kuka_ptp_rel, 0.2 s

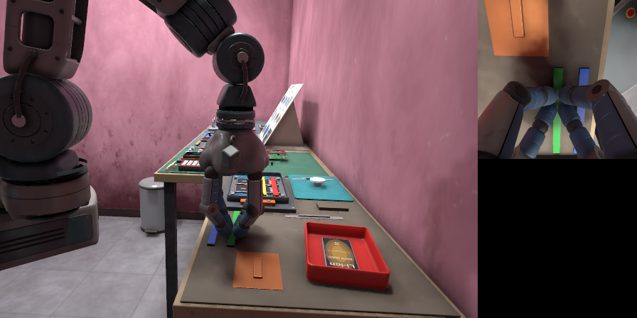R joints 88 -57 2 133 0 45 -123, 301 -307 19, 0 0 -100, -3 100 0, 9, tips 0 -13 158, 15 0 157, 0 14 159, -14 0 158. Torso joints 506. Base. Camera -26 -689 240, 64 74 -21, 76 -65 3

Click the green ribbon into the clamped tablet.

PTP_REL {A1 0.00, A2 0.02, A3 0.05, A4 -0.05, A5 -0.01, A6 0.00, A7 -0.01}
GRIP(0.0)
SET_thumb({thumb_x 0.0, thumb_y 3.5, thumb_z 0.4})
SET_index({index_x -3.1, index_y 0.0, index_z -0.7})
SET_middle({middle_x 0.0, middle_y -2.8, middle_z -0.2})
SET_ring({ring_x 2.9, ring_y 0.0, ring_z 0.5})
